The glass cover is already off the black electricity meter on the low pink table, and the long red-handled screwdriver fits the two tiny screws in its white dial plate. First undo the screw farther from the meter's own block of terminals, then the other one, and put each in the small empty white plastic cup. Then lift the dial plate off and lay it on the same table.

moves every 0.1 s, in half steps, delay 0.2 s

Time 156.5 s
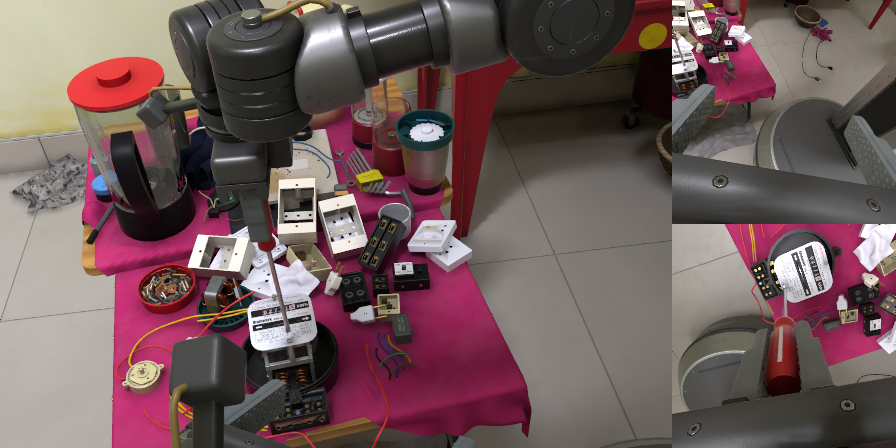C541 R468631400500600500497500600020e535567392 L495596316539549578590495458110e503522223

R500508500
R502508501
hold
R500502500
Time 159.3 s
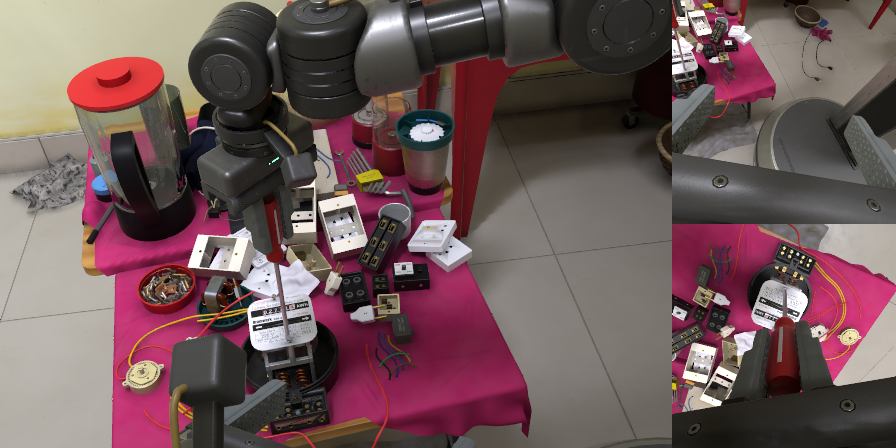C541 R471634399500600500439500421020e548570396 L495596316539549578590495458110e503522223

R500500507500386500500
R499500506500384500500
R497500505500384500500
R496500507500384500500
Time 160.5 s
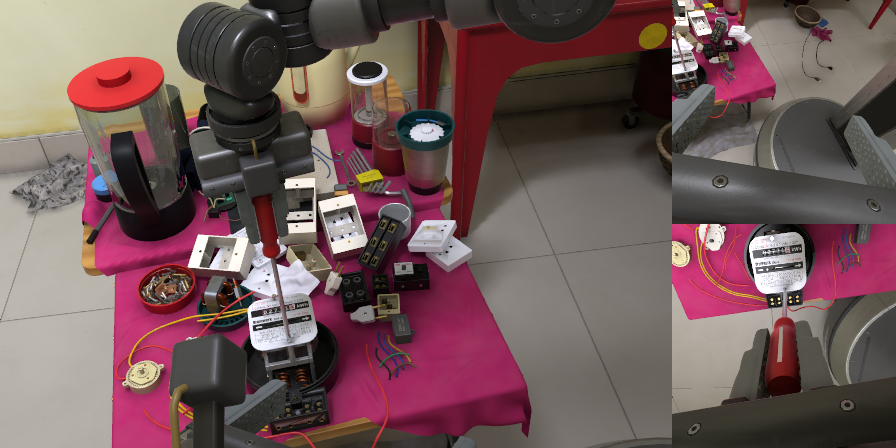C541 R469634402500600500592500539020e539567406 L495596316539549578590495458110e503522223

R496500495498384499500
R499500495498388499500e468478546
R500500496500416500500
R500500496500446500500
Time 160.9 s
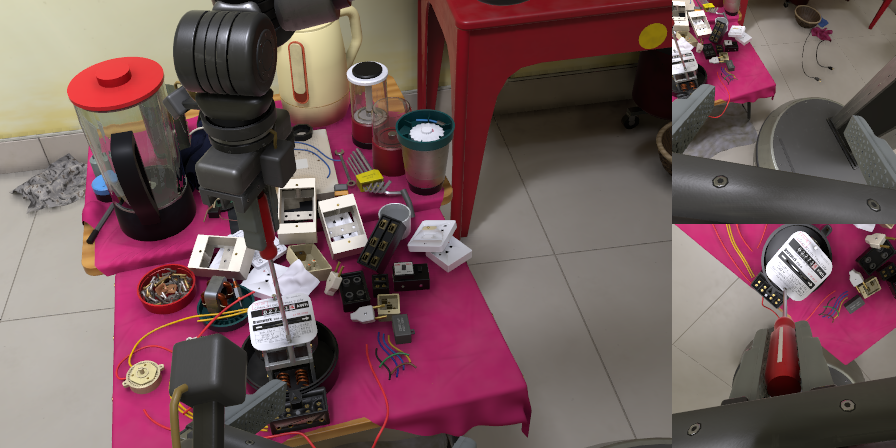C541 R468634401500600500530500595020e531563417 L495596316539549578590495458110e503522223

R499500497500474500500
R498498499500492500500
R500492500
R500486500500508500500
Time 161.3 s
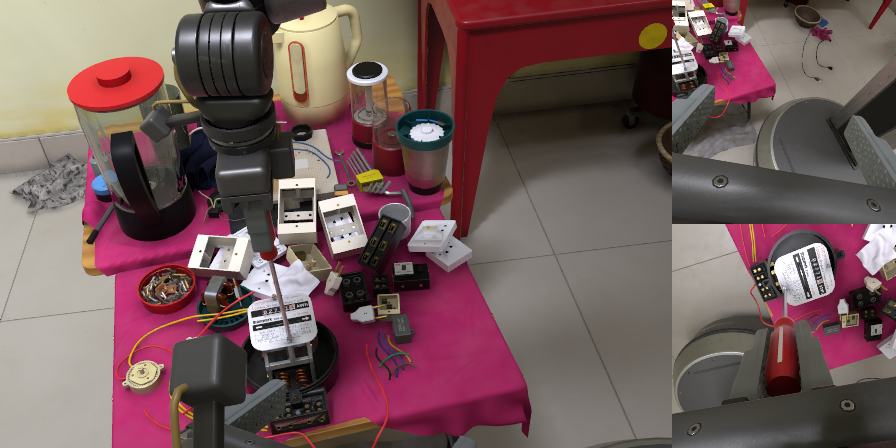C541 R468634400500600500495500600020e527560422 L495596316539549578590495458110e503522223

R499486502500548500500
R500488504500590500500e517518452
R500490504500610500500e539532416
R504494505500610500500e557536401
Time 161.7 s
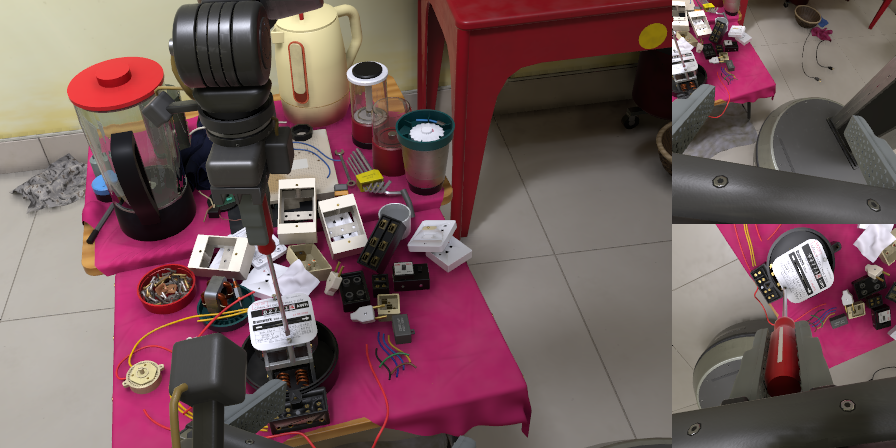C541 R468631401500600500519500598020e527561420 L495596316539549578590495458110e503522223

R510496506501612498500
R510496506503616499500
R507496504503612499500
R508500502502612501500
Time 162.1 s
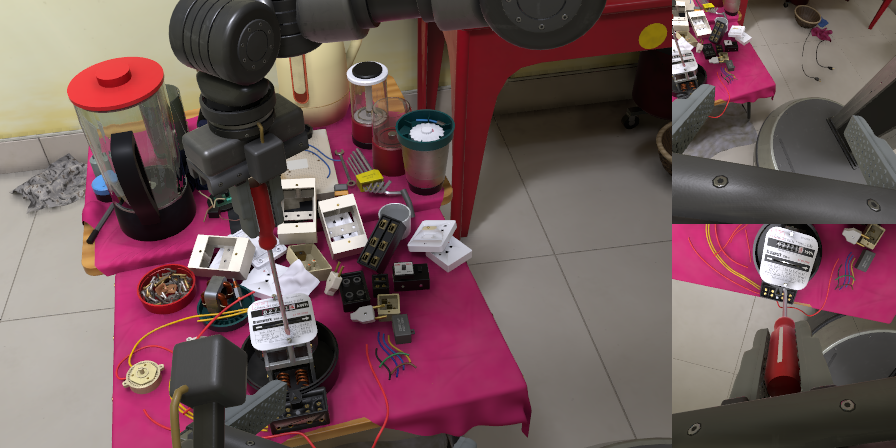C541 R469630402500600499586500552020e537567403 L495596316539549578590495458110e503522223

R507500500502612501500
R507498497500612500500
R508498495500614500500
R505500496500612500500
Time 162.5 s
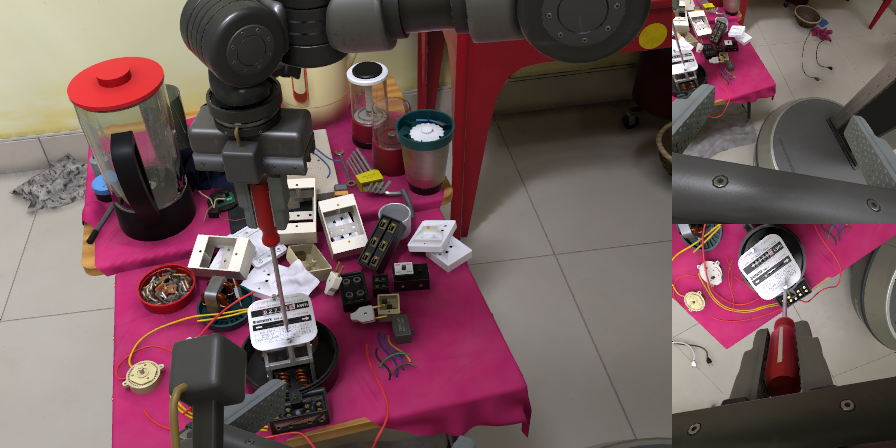C541 R470630402500600500596500471020e543569399 L495596316539549578590495458110e503522223

R505500496500612500500
R503498495502612501500
R502500492502612501500
R500500493500614500500
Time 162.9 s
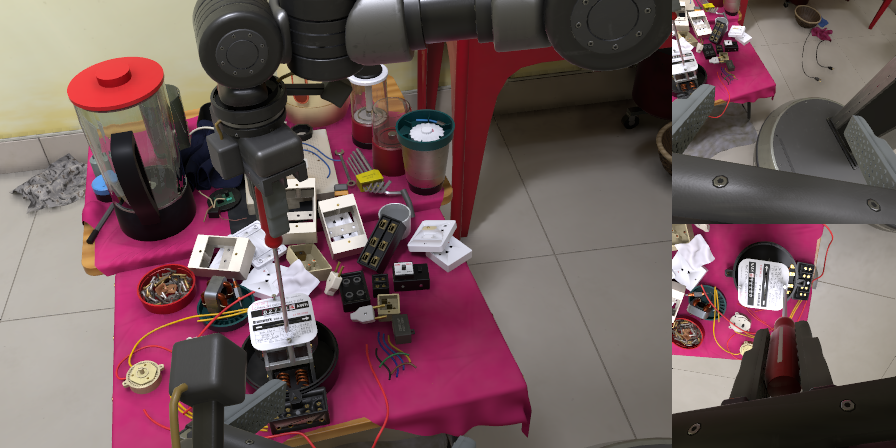C541 R471630401500600500542500409020e548570397 L495596316539549578590495458110e503522223

R499500495500614500500
R497500493500610500500
R497500493500610500500
R494498494500614500500
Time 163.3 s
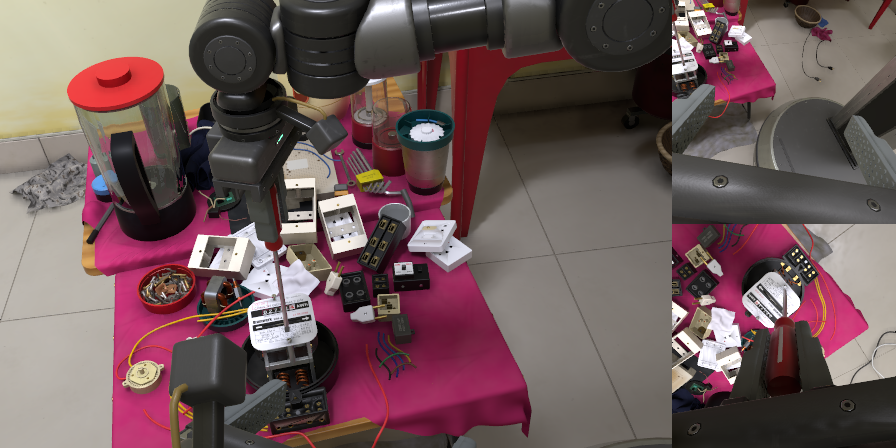C541 R472630399500600500460500408020e549570397 L495596316539549578590495458110e503522223

R495498497502612501500
R494500499502612501500
R493500500500610500500
R493498500500612500500
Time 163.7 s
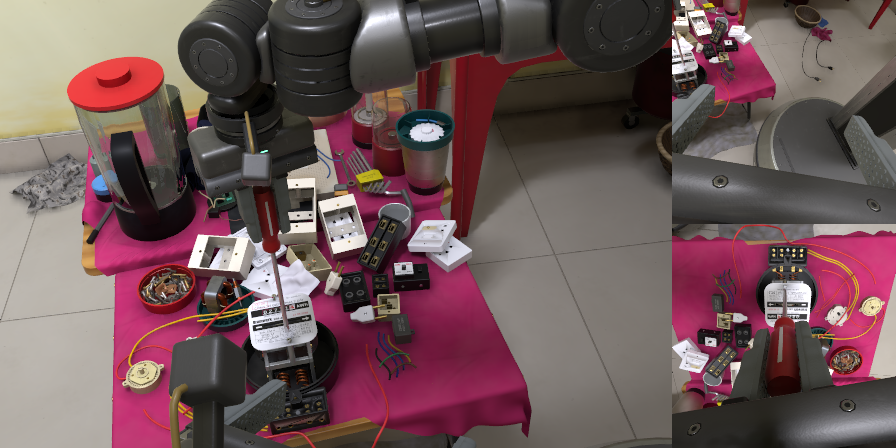C541 R471630398500600500405500469020e547570396 L495596316539549578590495458110e503522223

R495498501500612500500
R493498503500612500500
R495500504500612500500
R495500504500608500500
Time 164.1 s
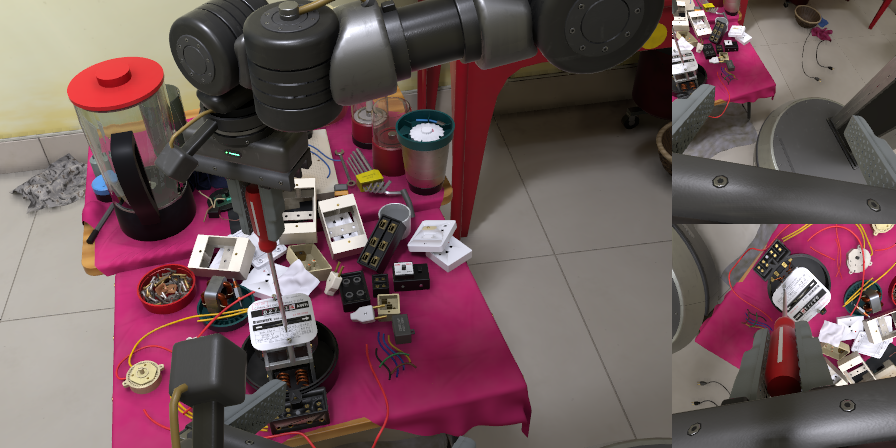C541 R469630399500600500414500551020e542569395 L495596316539549578590495458110e503522223

R497500505501600498500
R499498506501586498500e483494494
R500500504500560500500e497500501
R501500503500536500500
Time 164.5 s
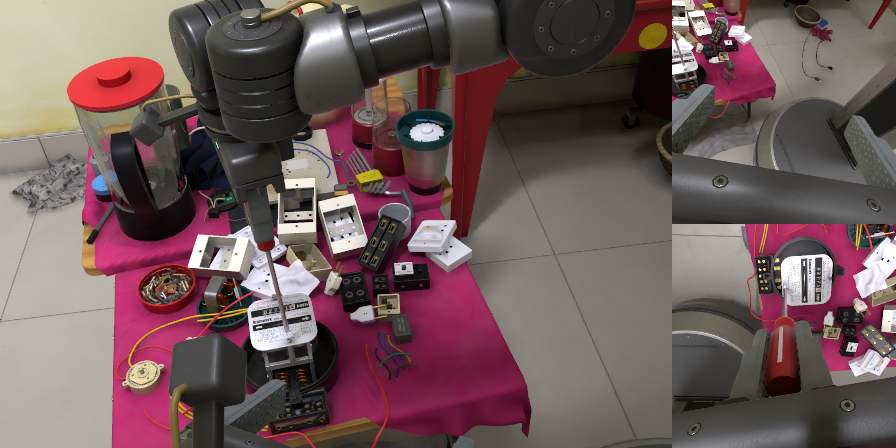C541 R468630400500600500474500597020e535567391 L495596316539549578590495458110e503522223

R500498500500518500500
R500498500
hold
hold
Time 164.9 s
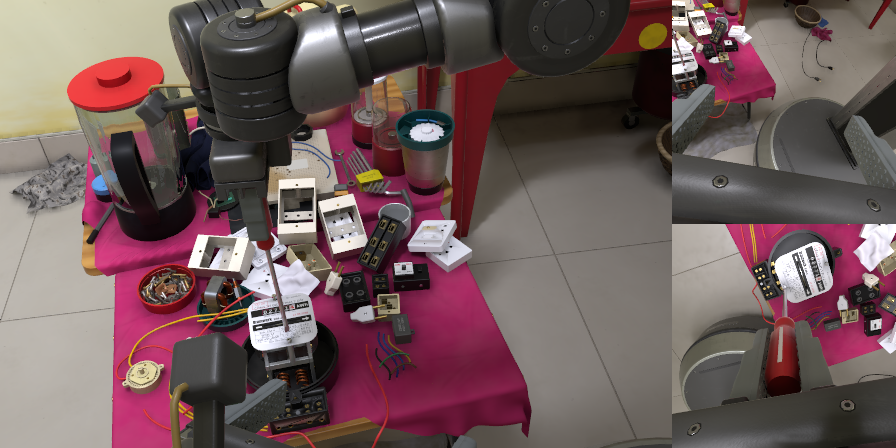C541 R468630400500600500499500600020e534567391 L495596316539549578590495458110e503522223

R502506501500506500500e505500491
R499514502500512500500e502498480
R500514500
R500510500
R500508500
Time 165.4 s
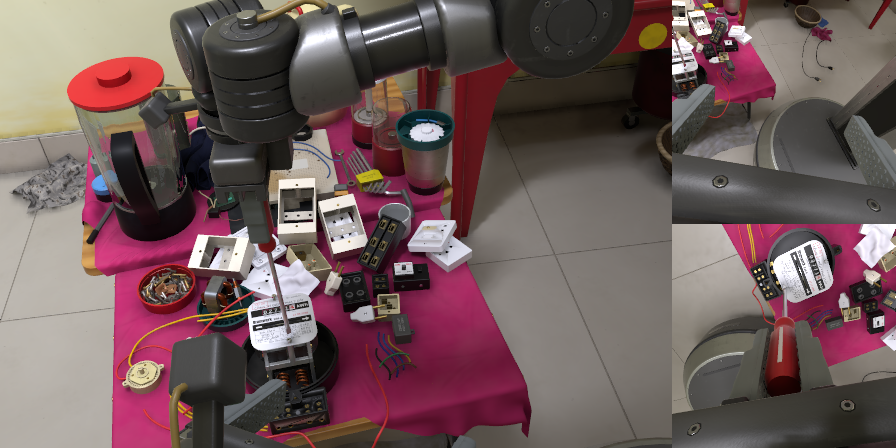C541 R468631400500600500503500600020e535566389 L495596316539549578590495458110e503522223

R500508500
hold
hold
R500500500
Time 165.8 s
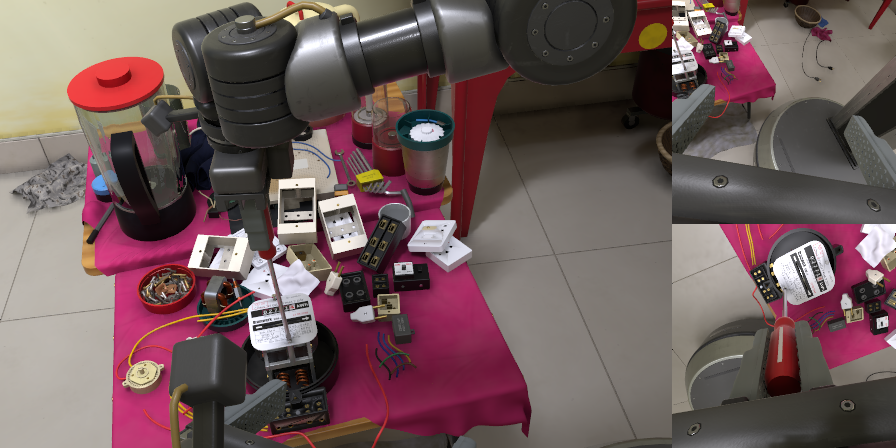C541 R468634400500600500504500600020e535566386 L495596316539549578590495458110e503522223

hold
hold
hold
hold
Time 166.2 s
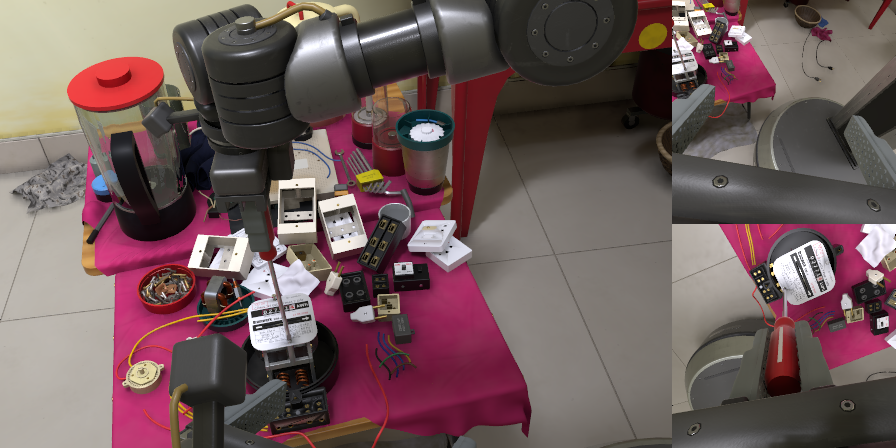C541 R468634400500600500504500600020e535566386 L495596316539549578590495458110e503522223

hold
hold
Re490496489
Re481492477
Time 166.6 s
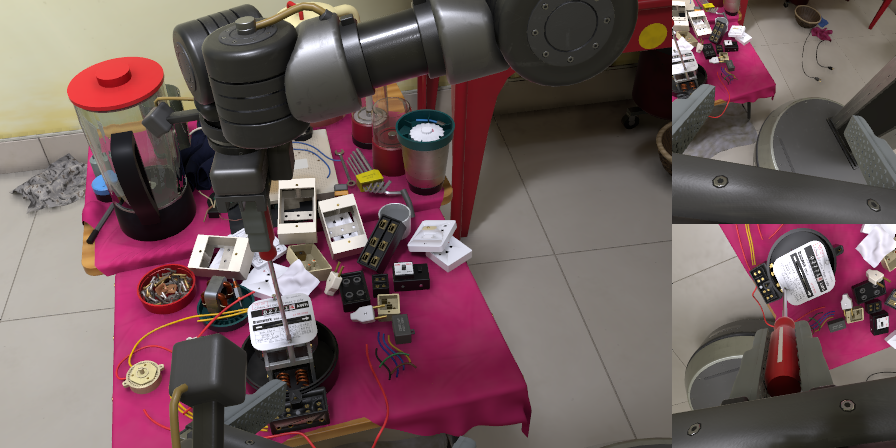C541 R468634400500600500504500600020e535566386 L495596316539549578590495458110e503522223

Re475488471
R500500500500490500500
R499500497500446500500
R502500497500404500500
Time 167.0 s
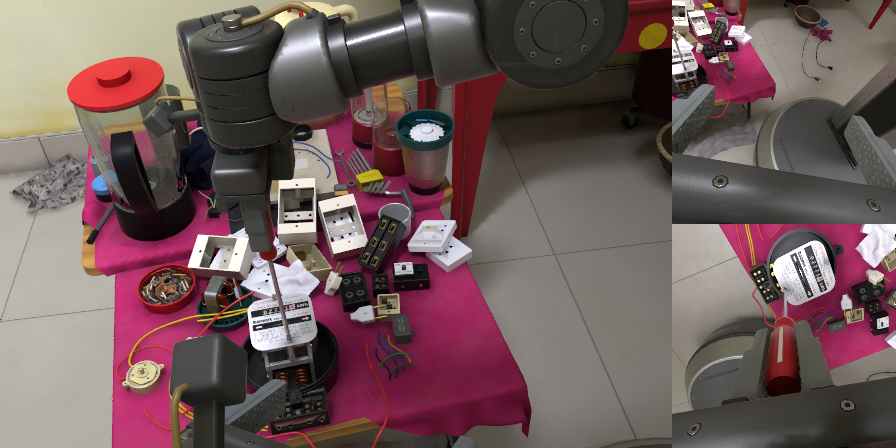C541 R468634400500600500504500600020e531565382 L495596316539549578590495458110e503522223

R504500493500384500500
R506500494500382500500
R506500494500380500500
R508500495500380500500
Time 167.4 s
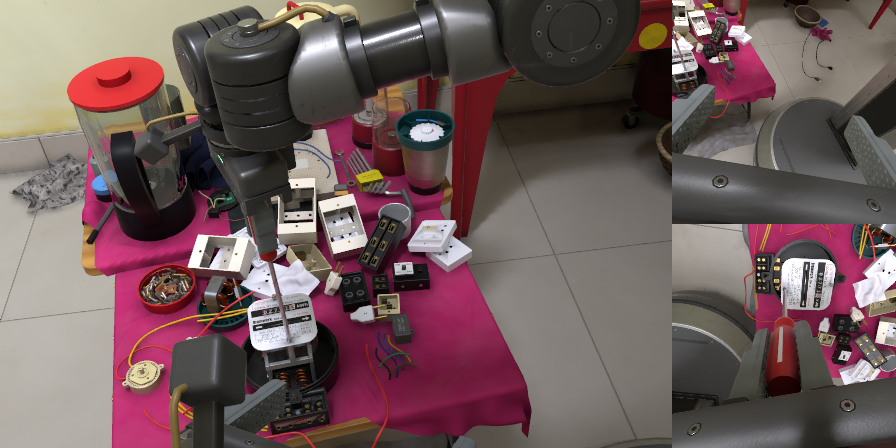C541 R468634399500600500448500585020e536567387 L495596316539549578590495458110e503522223

R508500498500380500500
R509500501498382499500
R509500501498380499500
R508500502500384500500
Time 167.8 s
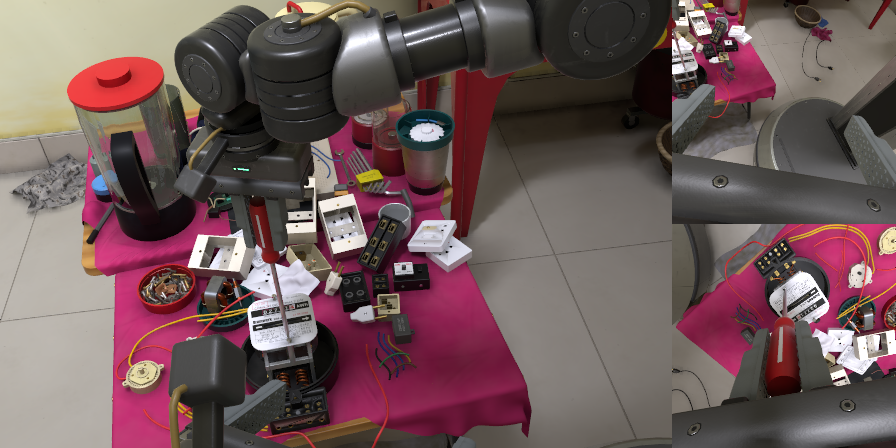C541 R470634398500600500401500512020e543569393 L495596316539549578590495458110e503522223

R507500504500382500500
R506500506500380500500
R505500508500380500500
R502500508500382500500
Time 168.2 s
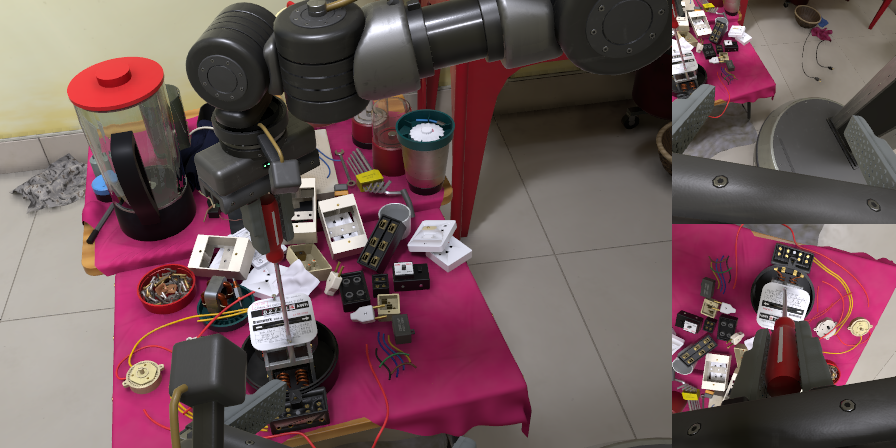C541 R471634399500600500428500431020e548570396 L495596316539549578590495458110e503522223

R500500507500384500500
R500500507500384500500
R498500508500380500500
R496500507500380500500
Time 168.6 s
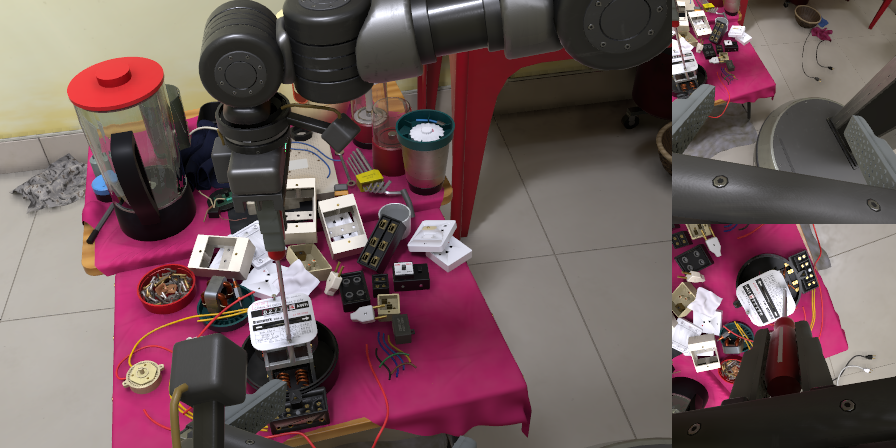C541 R472634400500600500508500400020e549570398 L495596316539549578590495458110e503522223

R494500506500382500500
R493500503500382500500
R492500502501382498500
R493500500501382498500
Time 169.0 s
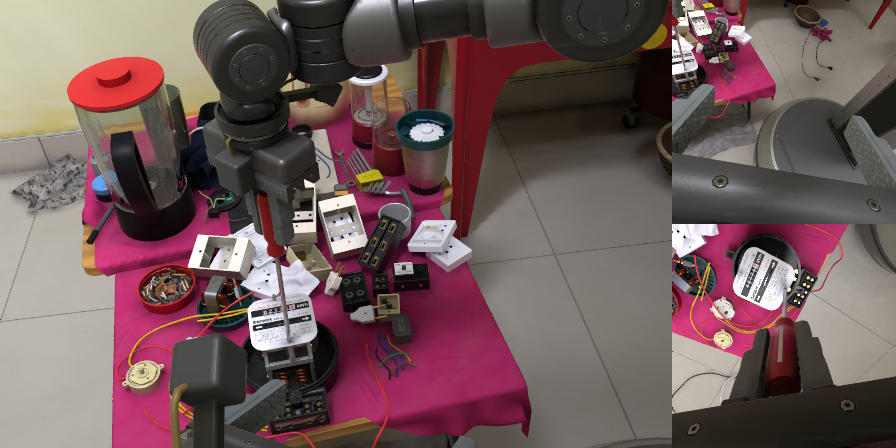C541 R471634402500600500583501444020e546569401 L495596316539549578590495458110e503522223

R494500499498382499500
R494500499498382499500e457484544
R493500496500384500500
R493500496500382500500
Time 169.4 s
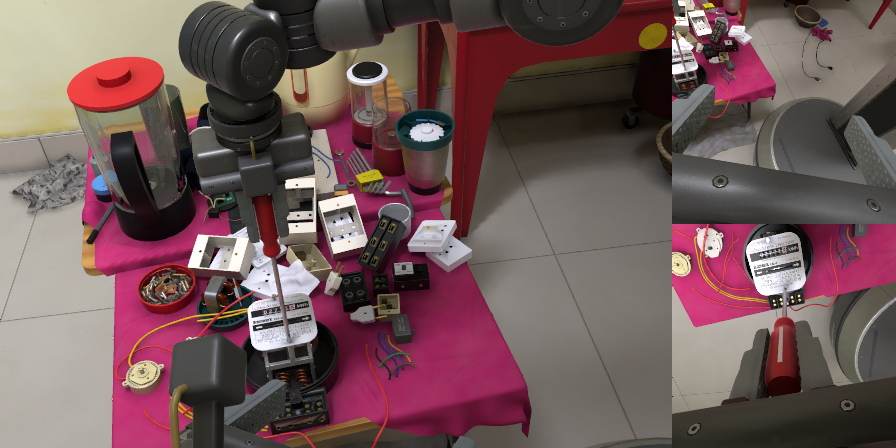C541 R469634402500600500595500530020e539567406 L495596316539549578590495458110e503522223

R496500495501382498500e462476547
R499500495501390498500
R499500495500418500500
R499500497500448500500
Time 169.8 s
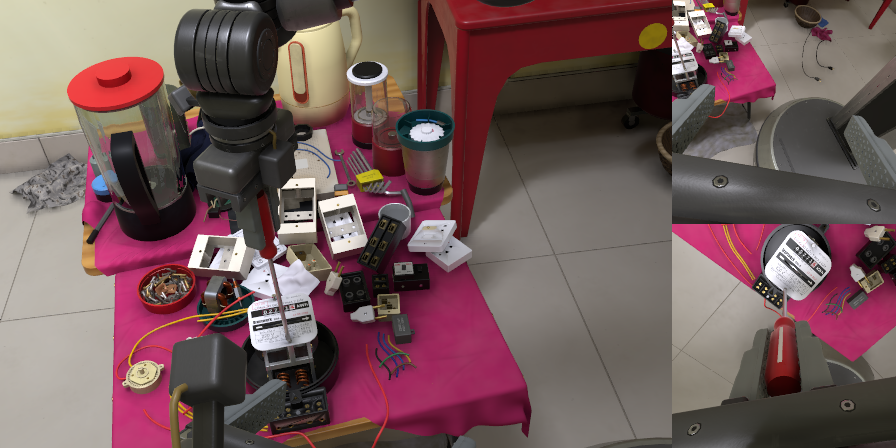C541 R468634401500600500536500593020e530563418 L495596316539549578590495458110e503522223

R499500497500478500500
R500498500500494500500
R500492500
R499486502500512500500
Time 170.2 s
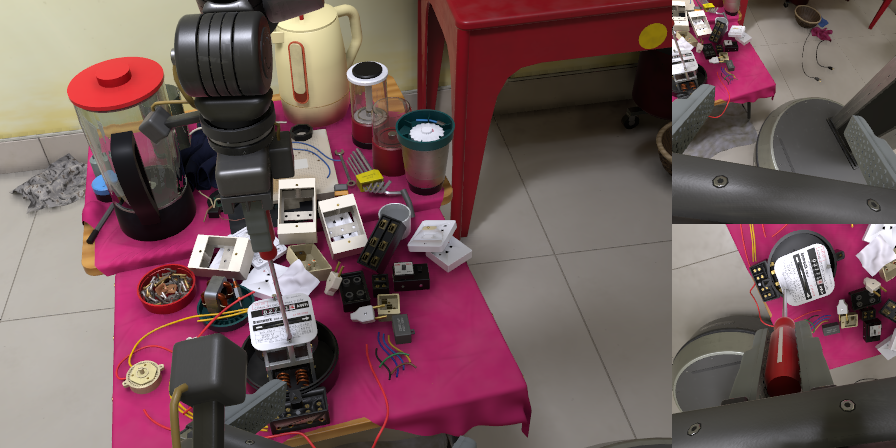C541 R468634400500600500494500600020e527560423 L495596316539549578590495458110e503522223

R499486502500552500500e508512472
R500488504500592500500e519520453
R502492504500610500500e535532423
R502492504502614501500e553536404
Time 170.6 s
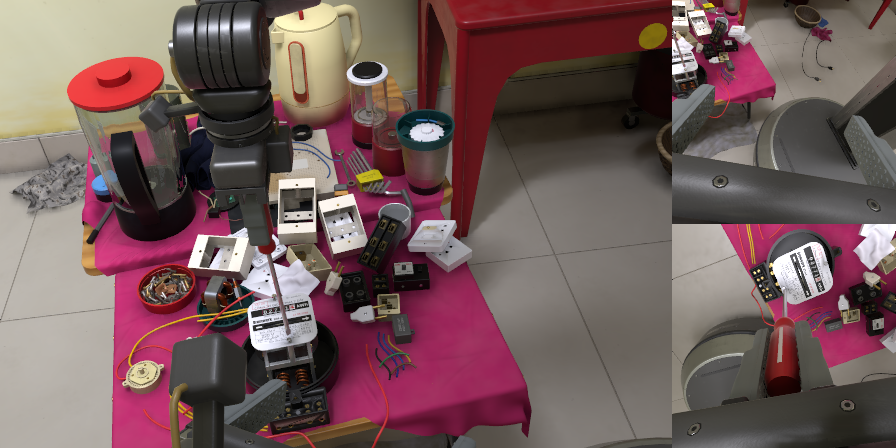C541 R468631401500600500509500600020e527561420 L495596317539549578590495458110e503522223

R509496505501614498500e559532417
R512496507503612499500
R510498506502614501500
R508498502502614501500
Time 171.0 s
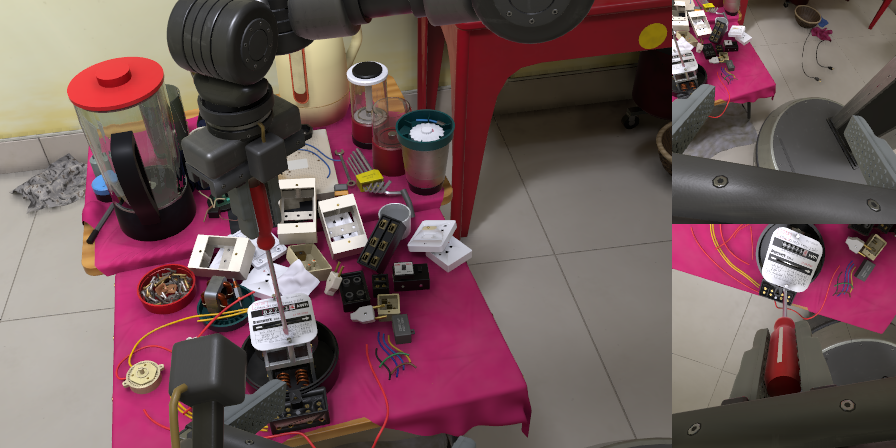C541 R468630401500600499580500560020e536567403 L495596316539549578590495458110e503522223

R507500500500612500500
R507498497500612500500
R505498496500614500500
R506500494502614501500
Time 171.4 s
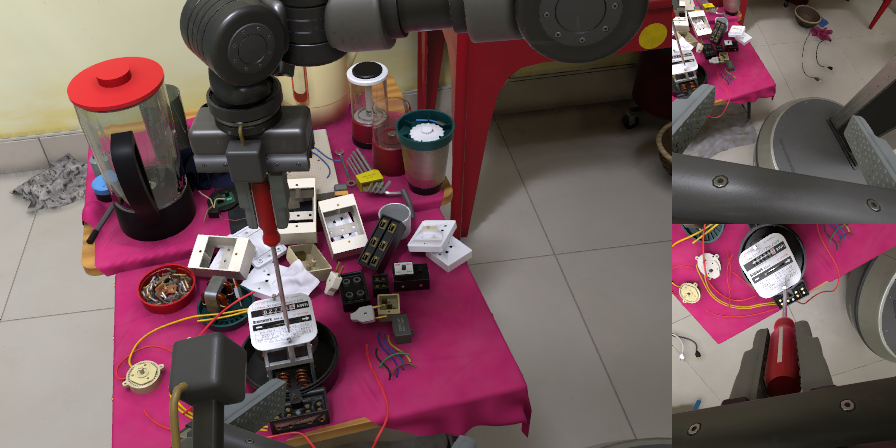C541 R471630402500600500598500480020e544569399 L495596317539549578590495458110e503522223

R506500494502612501500
R503498495500612500500
R502500492500612500500
R501500491500612500500
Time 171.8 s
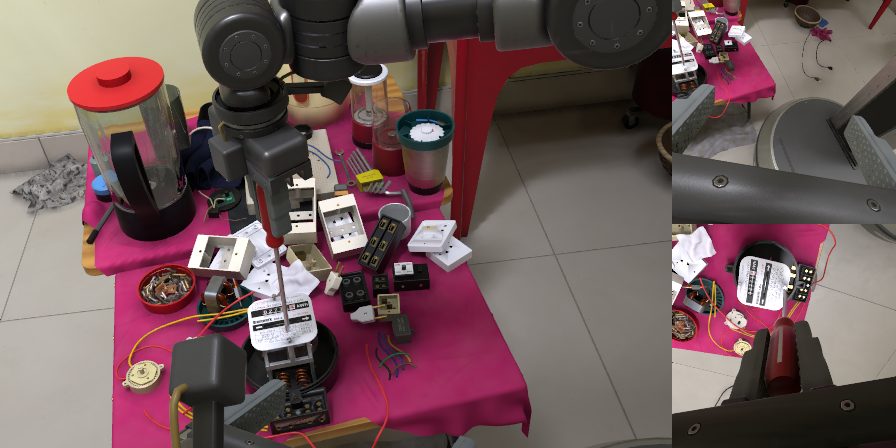C541 R472630401500600500549500413020e548570397 L495596316539549578590495458110e503522223

R498500492500612500500
R497498493500612500500
R494498494500612500500
R493500496500612500500
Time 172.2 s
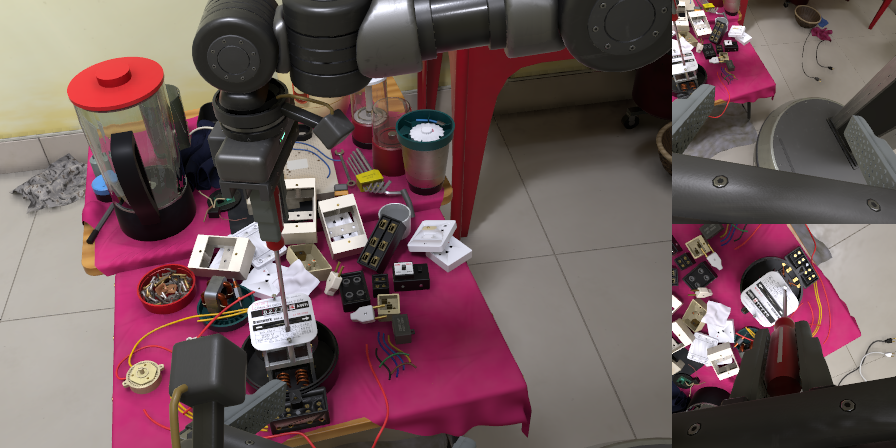C541 R472630399500600500468500405020e549570397 L495596316539549578590495458110e503522223

R495500497500612500500
R494500499502612501500
R493498500502612501500
R493498500500612500500
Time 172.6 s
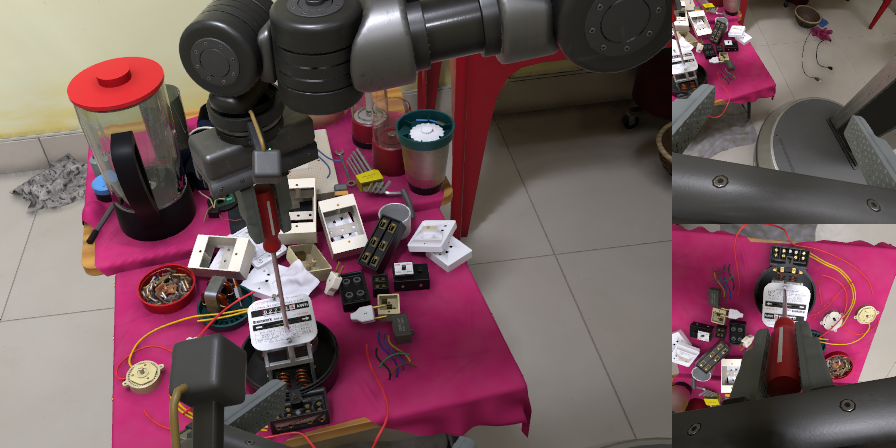C541 R471630398500600499408500461020e547570396 L495596316539549578590495458110e503522223

R495500501500614500500
R493500503500614500500
R495500504500612500500
R495498504500608500500e471492490
